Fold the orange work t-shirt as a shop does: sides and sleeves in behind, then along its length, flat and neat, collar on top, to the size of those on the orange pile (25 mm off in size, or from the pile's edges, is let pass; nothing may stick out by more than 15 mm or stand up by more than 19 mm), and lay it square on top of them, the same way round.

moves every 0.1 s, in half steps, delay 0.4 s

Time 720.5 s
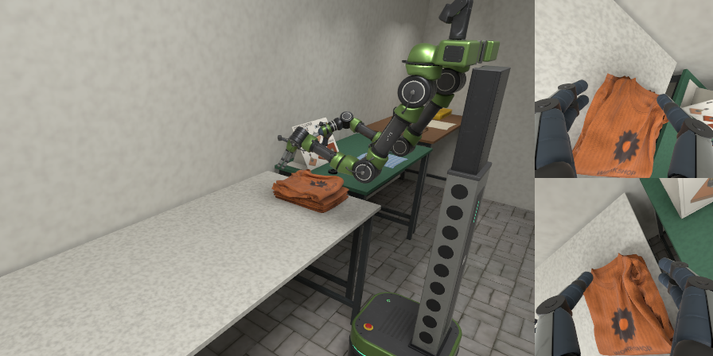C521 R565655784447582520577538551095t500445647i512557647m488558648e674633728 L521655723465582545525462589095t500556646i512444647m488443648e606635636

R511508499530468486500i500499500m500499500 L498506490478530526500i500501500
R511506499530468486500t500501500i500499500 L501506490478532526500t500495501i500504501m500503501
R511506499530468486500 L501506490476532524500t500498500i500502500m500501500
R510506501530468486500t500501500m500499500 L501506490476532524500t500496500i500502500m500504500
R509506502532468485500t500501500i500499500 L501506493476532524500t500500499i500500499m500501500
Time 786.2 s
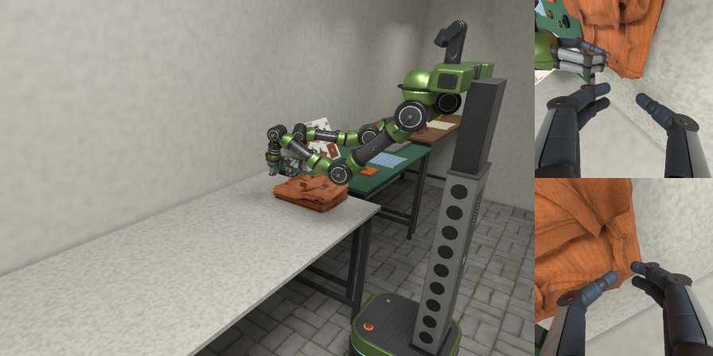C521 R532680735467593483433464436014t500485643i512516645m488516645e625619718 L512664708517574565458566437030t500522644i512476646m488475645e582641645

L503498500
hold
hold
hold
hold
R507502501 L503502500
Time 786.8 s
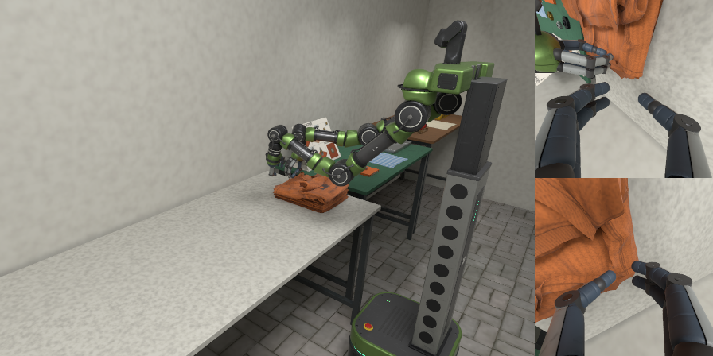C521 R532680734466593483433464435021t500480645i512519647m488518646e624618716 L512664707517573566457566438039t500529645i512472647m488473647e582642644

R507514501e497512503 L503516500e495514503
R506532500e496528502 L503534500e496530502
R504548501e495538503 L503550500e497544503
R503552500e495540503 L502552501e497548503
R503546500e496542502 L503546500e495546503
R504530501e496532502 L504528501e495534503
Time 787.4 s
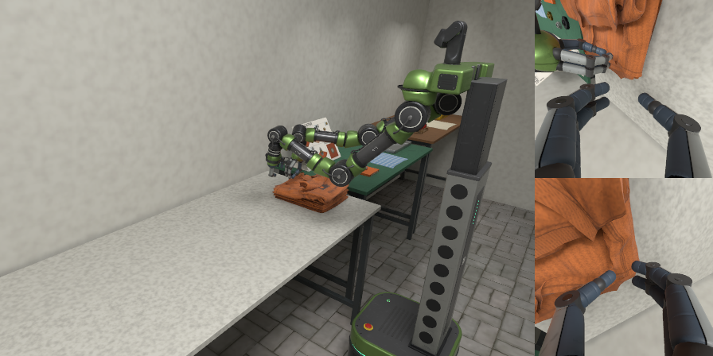C521 R532683734467593483433464435021t500480645i512519647m488518646e624620717 L512667707517573566457566438039t500529645i512472647m488473647e582644644

hold
hold
hold
R504498498
hold
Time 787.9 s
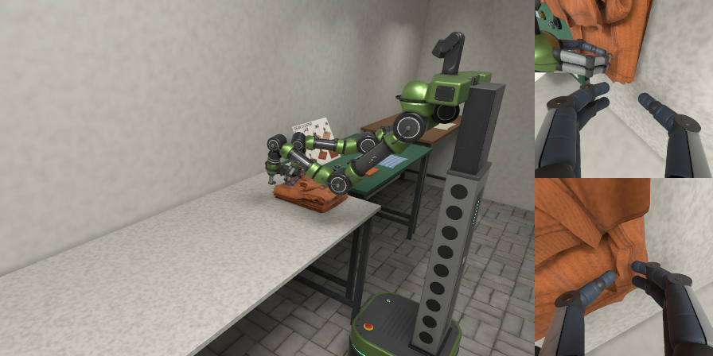C521 R532691734467593483433464435021t500480645i512519647m488518646e624628717 L512675707517573566457566438039t500529645i512472647m488473647e582652644

hold
hold
R506502500500498500500
R507506498 L503498500
R507510498
R505510497
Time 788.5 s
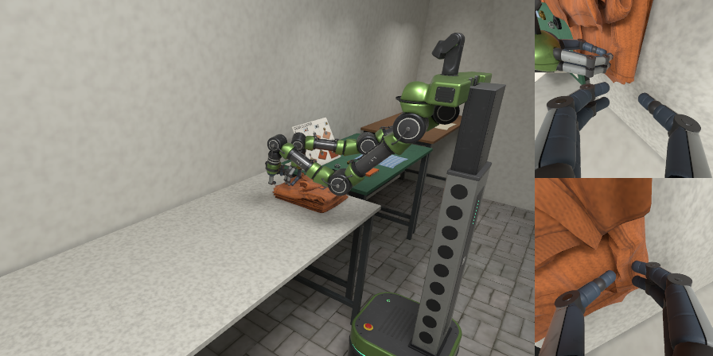C521 R532692734467593483433464435021t500480645i512519647m488518646e624629716 L512675707517573566457566438039t500529645i512472647m488473647e582653644

R503510497
R503508497
R503506497
R503506497
R503506497
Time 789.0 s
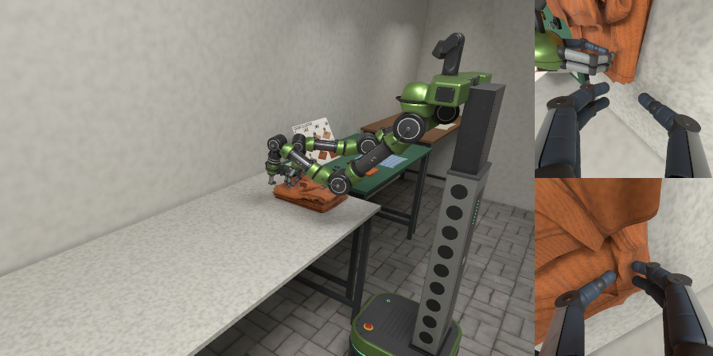C521 R532693733467593483433464435021t500480645i512519647m488518646e625629716 L512675707517573566457566438039t500529645i512472647m488473647e582653644

R503506497
Rt500499501
R503498500
hold
hold
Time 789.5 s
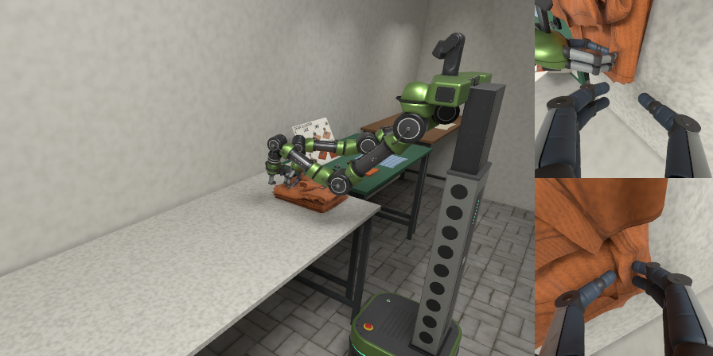C521 R532695733467593483433464435021t500481645i512519647m488518646e624629716 L512675707517573566457566438039t500529645i512472647m488473647e582653644

hold
Rt500499501
hold
R506500500500500500500t500502500i500498500m500499500
Rt500506498i500495499m500496499
R506500500501502498500t500502499i500499500m500499500
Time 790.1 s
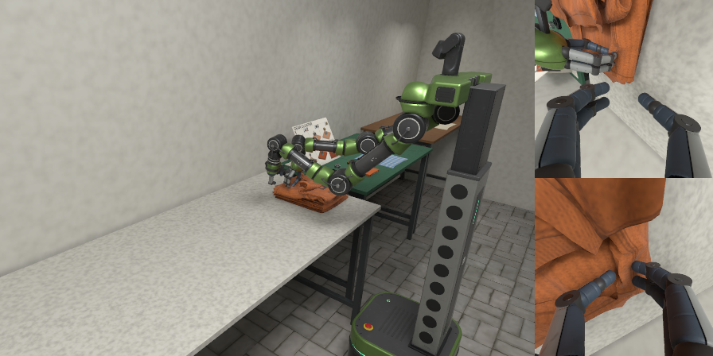C521 R532695733467593483433465435021t500480645i512519647m488518646e624628716 L512675707517573566457566438039t500529645i512472647m488473647e582653644

Rt500508497i500494498m500495498
R506498502500500500500t500517492i500487495m500487495
R507498504495500503500t500527486i500479491m500479491
R509498505490498505500t500524486i500480490m500480491
R510500506488498508500t500519489i500483492m500483492
R510500506487498509500i500483492m500483492
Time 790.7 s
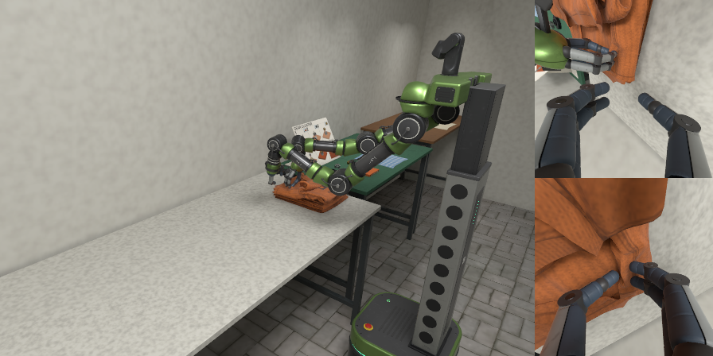C521 R532695733468593484432465435004t500490642i512512645m488512644e624628716 L512675707517573566457566438039t500529645i512472647m488473647e582653644

R509500505484498513500i500482492m500482492
R507498504484498513500t500519489
R506498502485500511500t500519488i500482491
R506498502489500506500t500520488m500482491
hold
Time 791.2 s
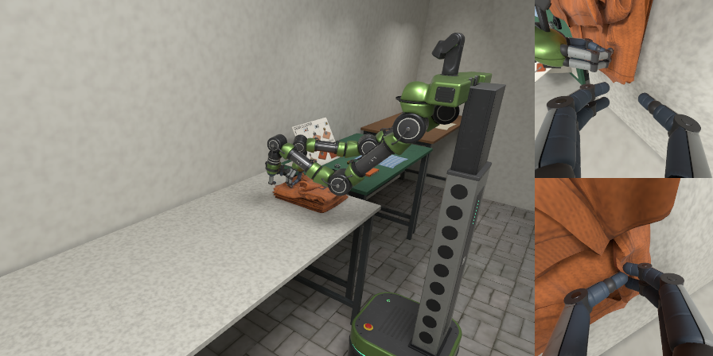C521 R533695734464590477435458437000t500497639i512507643m488507643e626632718 L512675707517573566457566438039t500529645i512472647m488473647e582653644

hold
hold
R504494501499500502500
R506488502
R506484505497500503500m500481491
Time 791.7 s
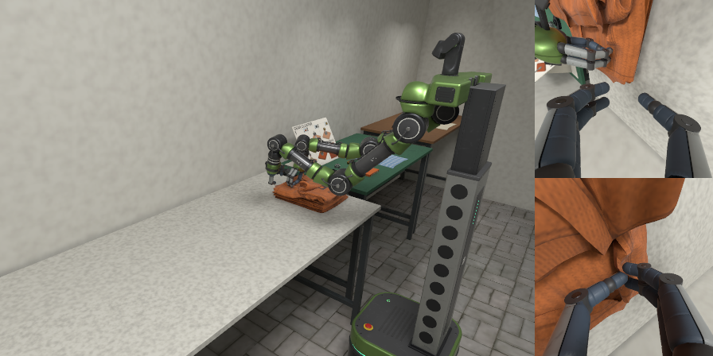C521 R533695734459586470438449440000t500497640i512507644m488507643e630636720 L512675707517573566457566438039t500529645i512472647m488473647e582653644

R506484505497500503500
R508486507495500503500t500520487i500481490
R508486507t500521487
R509486508496500505500
R511486509497502503500
R512488510497502503500m500481490
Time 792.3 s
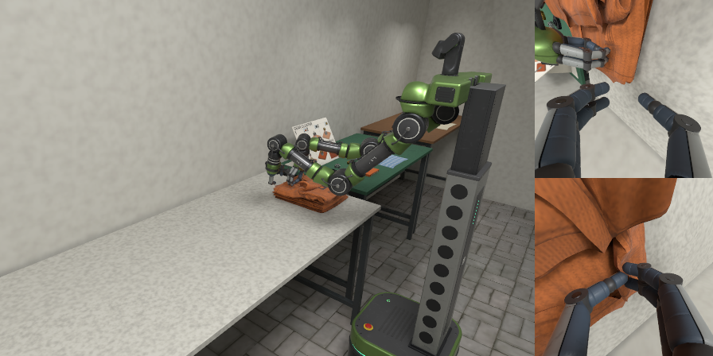C521 R534693735458585468438448441000t500496640i512507644m488507644e631637721 L512675707517573566457566438039t500529645i512472647m488473647e582653644

R514488512497504503500
R515490513496504505500
R518488516496504505500
R520490517496504505500
R520492517497504503500
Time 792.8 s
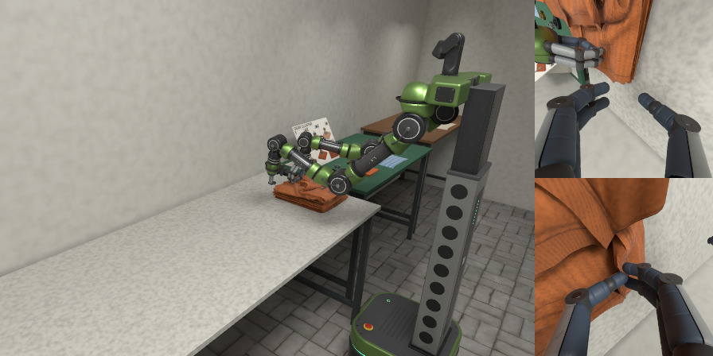C521 R535690736456583467439445443000t500497640i512507644m488507644e633640722 L512675707517573566457566438039t500529645i512472647m488473647e582653644

R514494512
R509496508499502502500
hold
hold
R503498500
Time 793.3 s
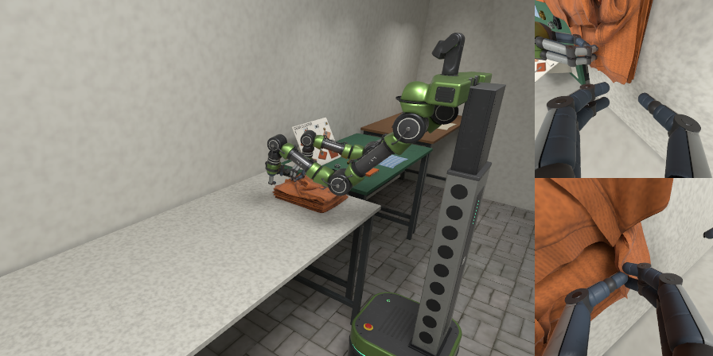C521 R538689739453581466439442446000t500497640i512507644m488507644e636643723 L512675707517573566457566438039t500529645i512472647m488473647e582653644

hold
hold
hold
R502498501
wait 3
R503498500
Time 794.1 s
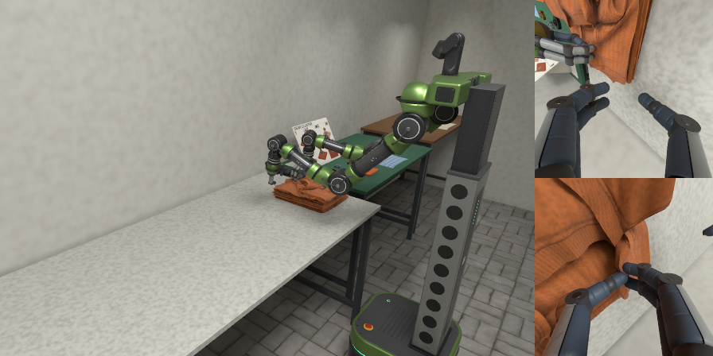C521 R538689740452581466439441447000t500497640i512507644m488507644e637644724 L512675707517573566457566438039t500529645i512472647m488473647e582653644

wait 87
R508498507
R512498510499502502500
R515500516499504502500
R517502517497504500500
R515502516498504499500
R514502515498504499500
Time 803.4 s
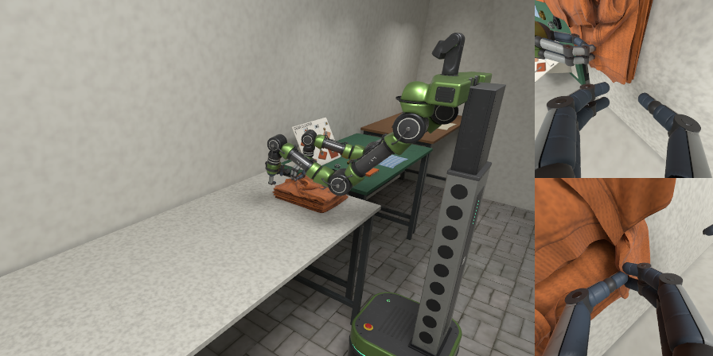C521 R538689741452581466439441447000t500497640i512507644m488507644e637643724 L512675707517573566457566438039t500529645i512472647m488473647e582653644

R514502512500506500500
R512502513499506502500
R514502512
R512504513497502500500
R512506510497502500500
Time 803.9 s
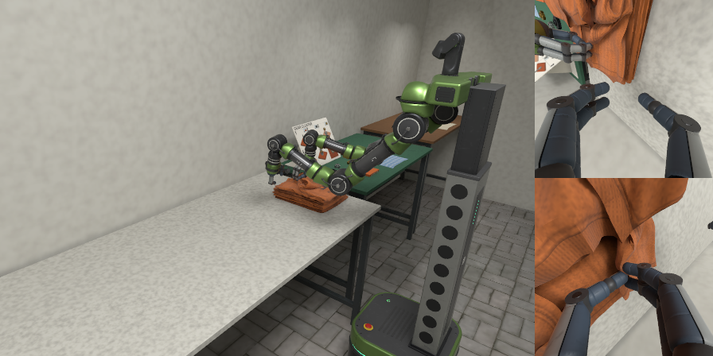C521 R541689744451581467437441450000t500497640i512507644m488507644e639645725 L512675707517573566457566438039t500529645i512472647m488473647e582653644

R512506510496504499500
R511508509
R511508509
R509508508498502499500
R509508508498504499500
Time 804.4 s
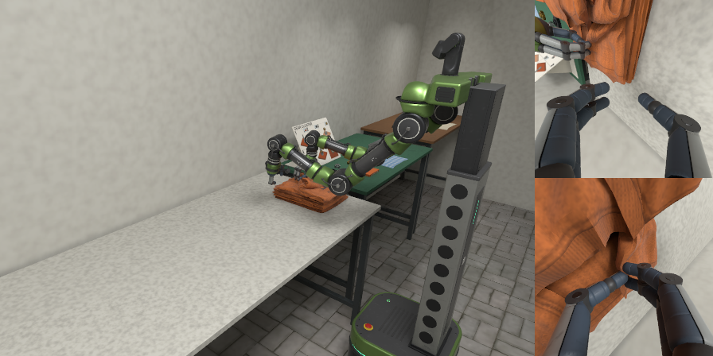C521 R543691747450580467436440453000t500497640i512507644m488507644e641647727 L512675707517573566457566438039t500529645i512472647m488473647e582653644

R506506505
hold
hold
hold
hold
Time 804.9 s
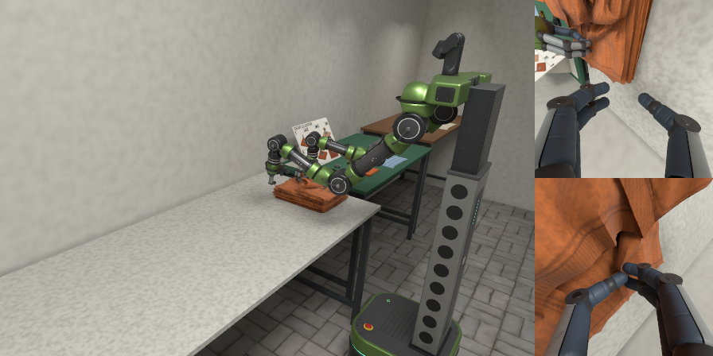C521 R545693748450580467434440455000t500497640i512507644m488507644e641647727 L512675707517573566457566438039t500529645i512472647m488473647e582653644

hold
R501502498
R500506497
R498506496
R500504497t500519488i500482491m500483491
Rt500514492i500486494m500487494
Rt500513494i500488495m500488495
R504496501t500508497i500492497m500492497
